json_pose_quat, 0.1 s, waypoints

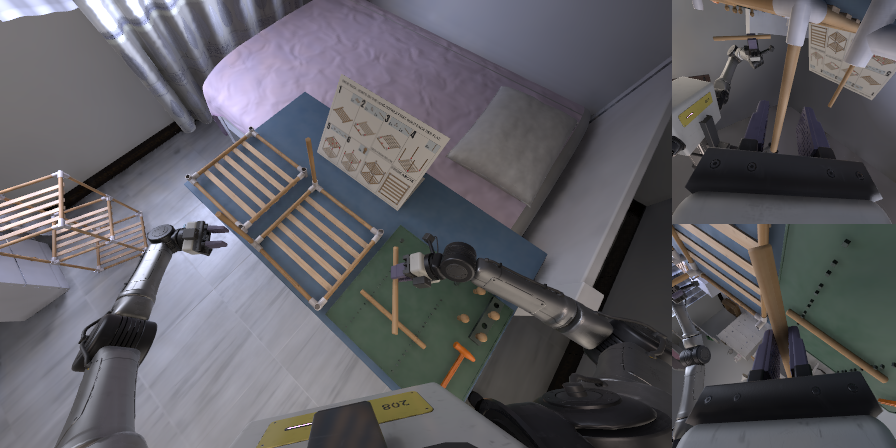R 284 -206 121, 7 64 -76, -36 -70 -62, 14. L 494 307 110, -11 -99 0, 99 -11 0, 36. Base. Camera 215 -10 785, 36 -6 -93, -17 -98 0
{"right": {"position": [0.284, -0.206, 0.121], "rotation": [0.344, -0.920, 0.184, 0.033], "gripper": 0.014}, "left": {"position": [0.494, 0.307, 0.110], "rotation": [0.471, 0.528, 0.470, -0.527], "gripper": 0.036}, "base": [0.000, 0.000, 0.000]}

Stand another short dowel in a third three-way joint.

{"right": {"position": [0.295, -0.210, 0.128], "rotation": [0.393, -0.881, 0.255, 0.071], "gripper": 0.000}, "left": {"position": [0.494, 0.306, 0.110]}}
